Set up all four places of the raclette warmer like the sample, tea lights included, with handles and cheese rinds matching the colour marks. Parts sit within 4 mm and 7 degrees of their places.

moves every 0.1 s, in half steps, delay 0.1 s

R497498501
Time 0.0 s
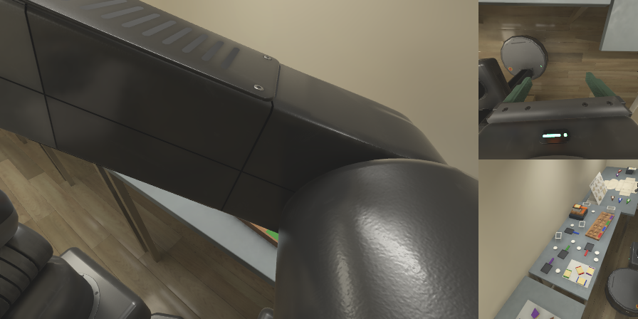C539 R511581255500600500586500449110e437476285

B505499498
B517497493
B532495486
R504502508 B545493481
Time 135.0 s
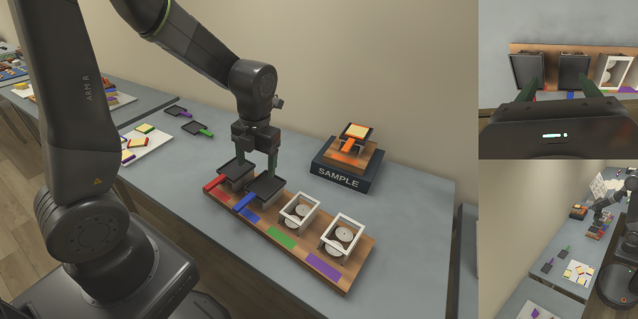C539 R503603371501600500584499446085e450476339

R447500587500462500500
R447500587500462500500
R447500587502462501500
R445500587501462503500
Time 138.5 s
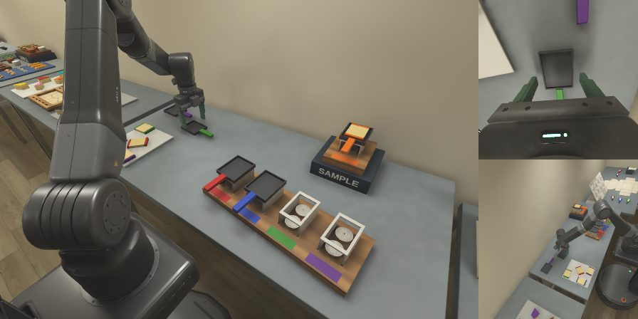C539 R447622463500600500568500573085e430505394

R501528496500500500478
R501520496
R499510497
hold
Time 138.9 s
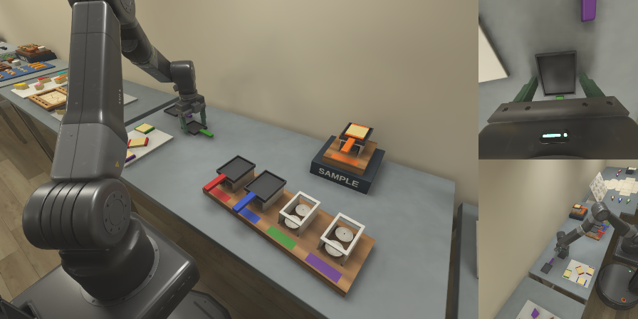C539 R447628463500600500568500573075e430508396

hold
R501498498
R501498498500500500492
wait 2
R502488494500502500500
R506474489500504500500
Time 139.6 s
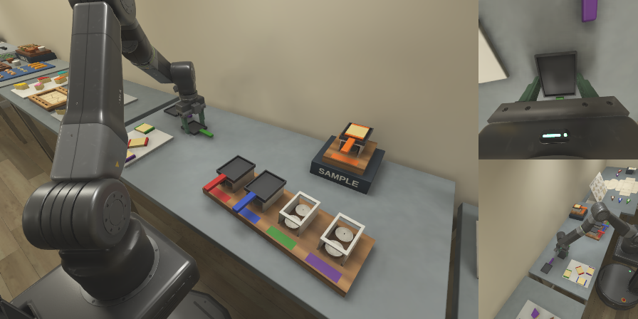C539 R447628463500600500569500573070e430507396

R515450475500508500500
R524430462500512500500
R535420448500518500500
R542422438500522500500
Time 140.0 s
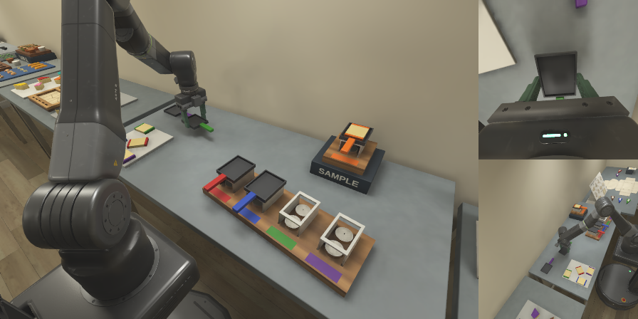C539 R451616457500600500574500568070e431501389

R544432433500524500500
R545446429498526499500
R545468429498524499500
R545486431500524500500
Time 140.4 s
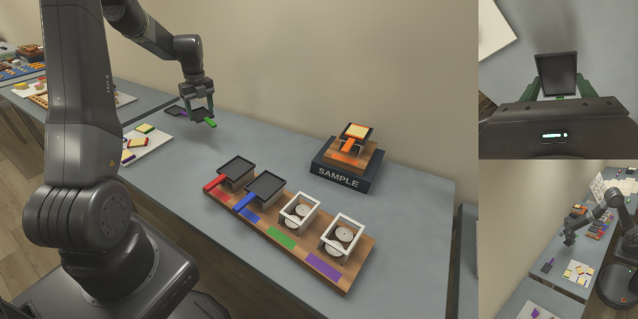C539 R462603441500600500586500551070e436488372

R545494431500526500500
R545496429498526499500
R545498429498524499500
R545498431500524500500
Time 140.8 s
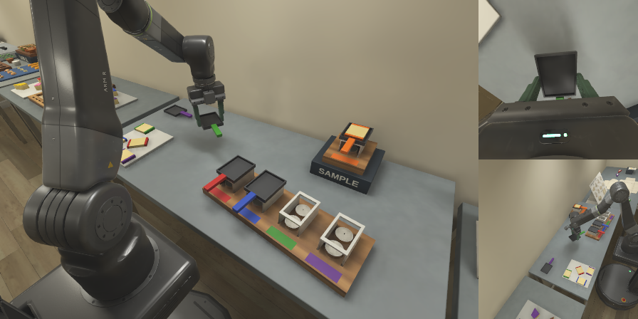C539 R472602426500600499594500533070e440483363

R545498431501524498500
R545498429501524498500
R545498431500526500500
R545498431498526499500
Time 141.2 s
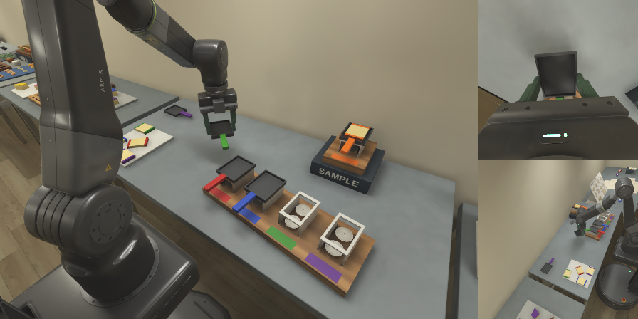C539 R483602410500600500599500514070e444480355

R545498431498524499500
R545498431500524500500
R545498431500524500500
R543498430498524499500
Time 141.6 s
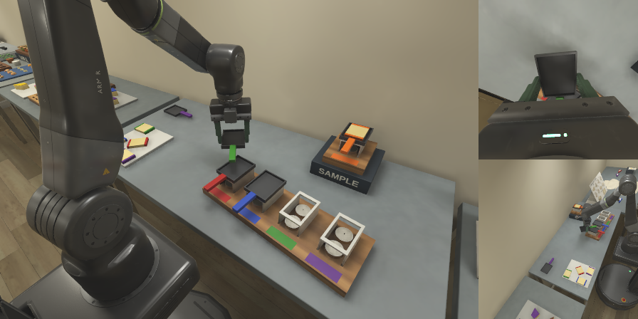C539 R493602395500600500600500495070e448478348

R545498431498526499500
R545498431500526500500
R545498431501524498500
R543498430499524497500
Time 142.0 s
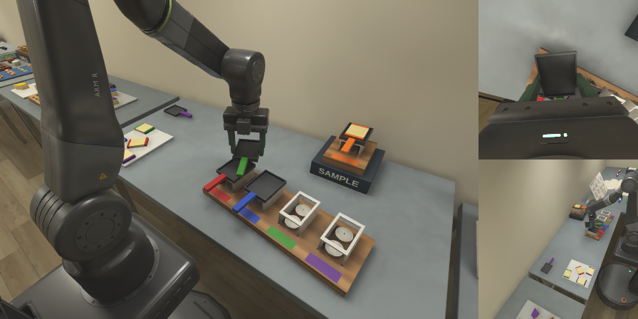C539 R503602380500600500597500475070e451477342

R542498432498524499500
R544498433498524499500
R545498431500526500500
R545498431500526500500
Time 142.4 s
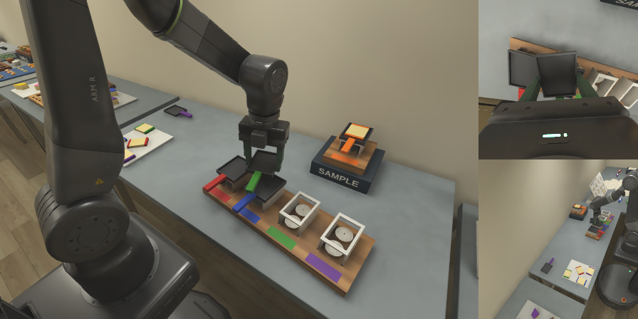C539 R512602367500600500591500460070e454477339

R544498433498524499500
R544498435498524499500
R541498436498524499500
R537500441498522499500
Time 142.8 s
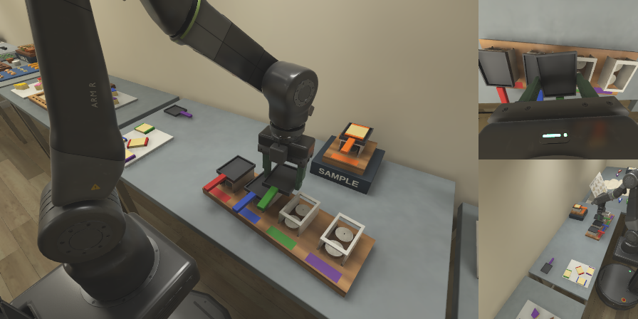C539 R523602350499600500581500441070e461477333

R531508452501518498500
R523518464501514498500
R513526475498508499500
R507530486498504499500
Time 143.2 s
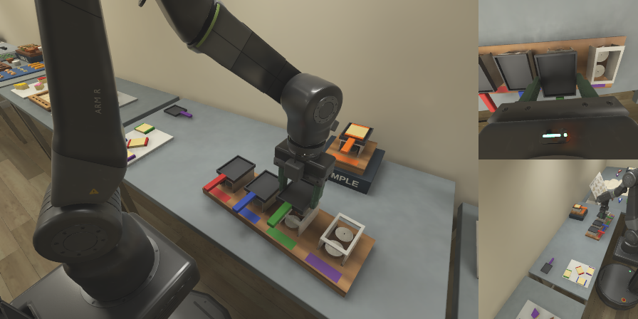C539 R529606341500600500574500432070e467479332

R502522494500502500500
R498510499
hold
hold
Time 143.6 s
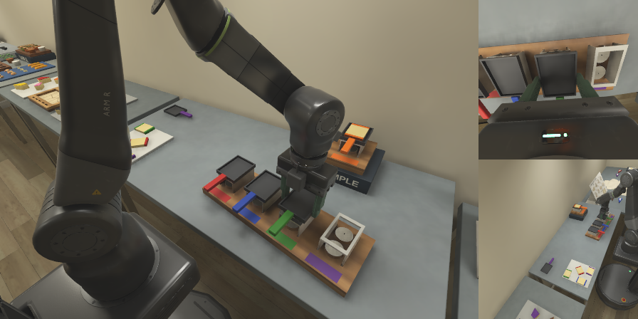C539 R529609341500600500573500432070e470481333

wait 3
R497500501
R497500503
hold
hold
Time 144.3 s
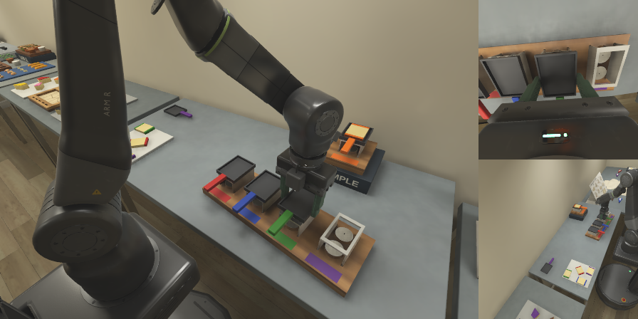C539 R529609341500600500573500432070e470481333

hold
R496502499
R496506499
R498510499
R498512499
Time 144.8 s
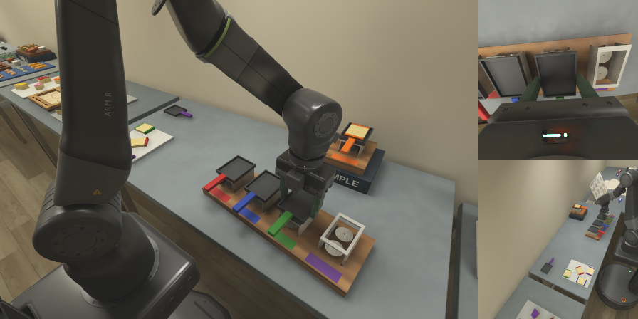C539 R529611341500600500573500432070e471481333

R498508499
R498502499500500500512
R498500499
hold
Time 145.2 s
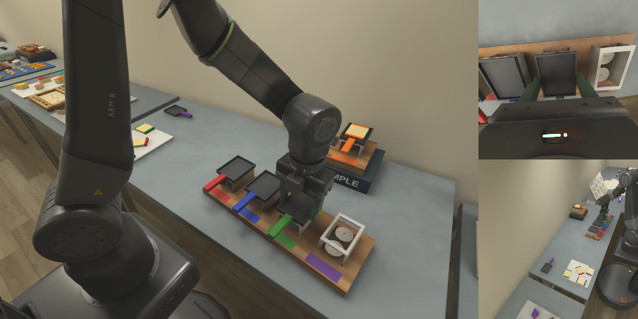C539 R529612341500600500573500432070e472482334

hold
hold
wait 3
R497488501
R497474503
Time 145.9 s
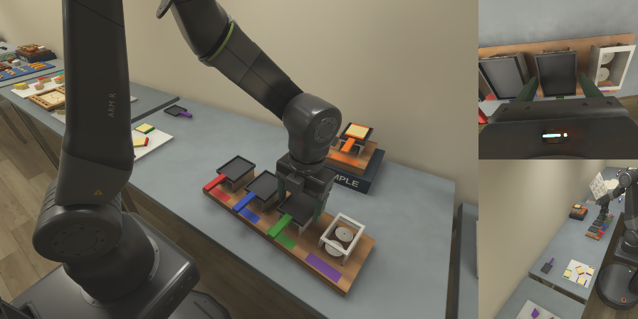C539 R529612341500600500573500432082e471481333

R490462511501496498500
R481456525500492500503
R465466545500488500500
R455484565500482500500
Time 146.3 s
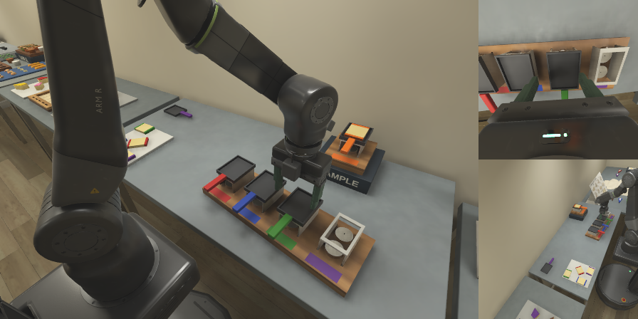C539 R526604345500600500576500435082e465479332

R446494579500478500500
R441498586500476500500
R439500587502474501500
R438500589502474501500
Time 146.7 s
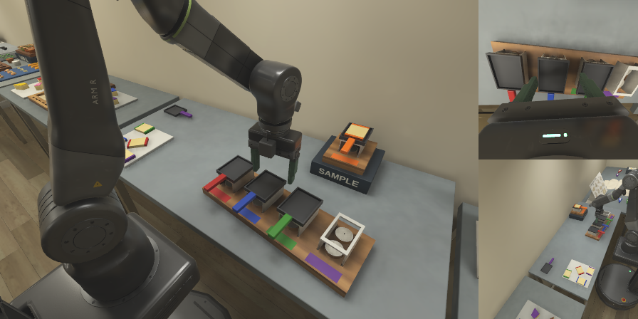C539 R513603365500600500587499451085e455477338

R438500589500476500500
R439500587500476500500
R440500587501474503500
R440500587501474503500
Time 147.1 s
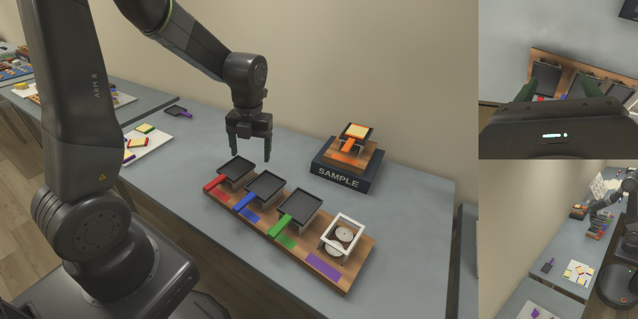C539 R499603385500600499595499469085e450477345

R440500589502476501500
R440500589502476501500
R440500587502474501500
R440500587502474501500
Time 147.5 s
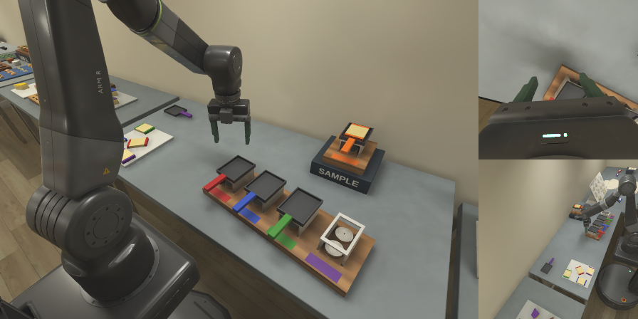C539 R486603405501600500599499488085e445479353

R439498587500476500500
R440500587499476502500
R440500587501474503500
R440500587502474501500
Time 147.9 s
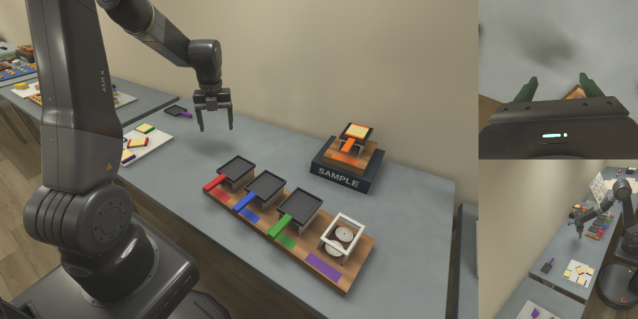C539 R474603422500600499600500505085e442482361

R439498585502476501500
R441498586502476501500
R441498586502474501500
R441500586500474500500
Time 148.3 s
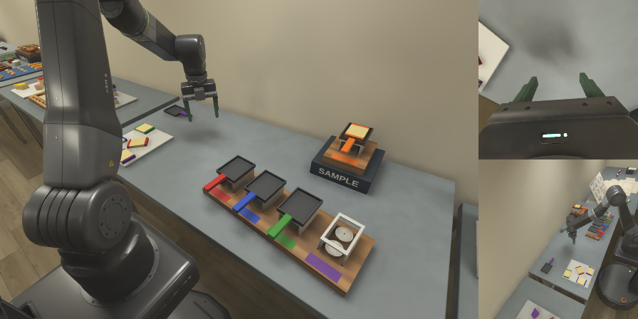C539 R459603444500600499596500526085e435489374

R441500586500476500500
R441498586502476501500
R441498586502476501500
R441498586502476501500
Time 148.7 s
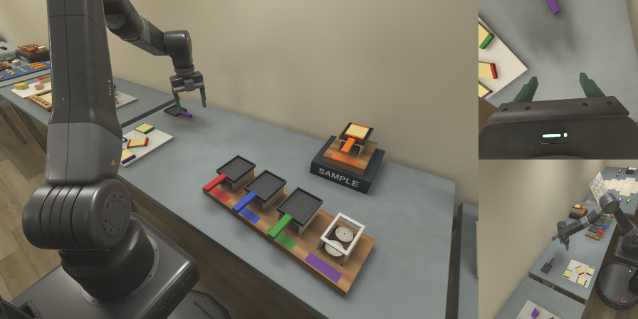C539 R446603464501600499590500544085e429498386

R441498586502474501500
R441498586502474501500
R441500586502476501500
R442502584499476502500
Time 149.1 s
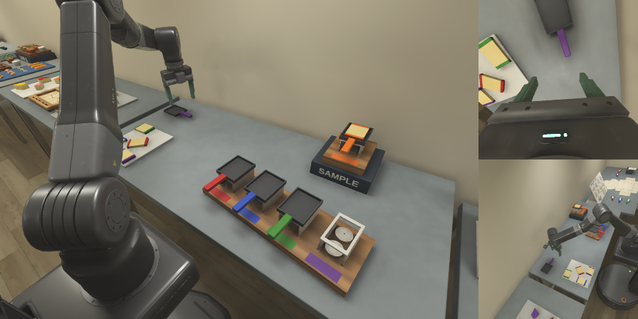C539 R432603484501600500579500561085e422510398

R446514579499476502500
R449530574502478501500
R458548562502484501500
R467558546502488501500
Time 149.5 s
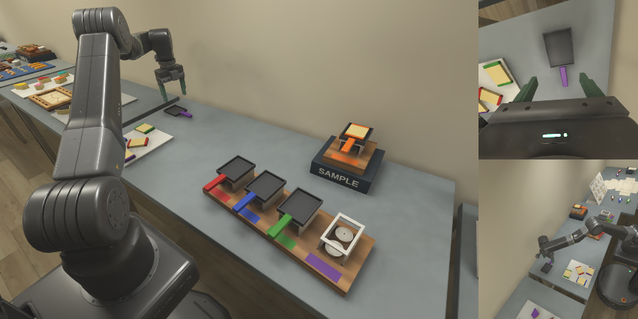C539 R421610501500600499568501573085e416530411

R482554528502490501500
R489542513
R494524504502498501500
R498510499
